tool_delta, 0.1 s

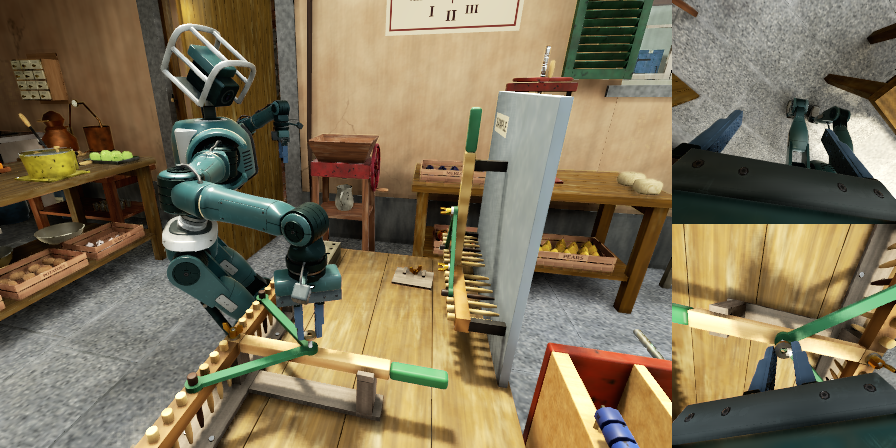R -51 415 520, 0 100 0, -98 0 -21, 22. L -234 293 1541, 0 100 0, 28 0 -96, 110. Base. Camera 571, 0 37 93, 100 1 0

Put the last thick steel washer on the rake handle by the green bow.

R500500503500500500478 L500500500 B500500500
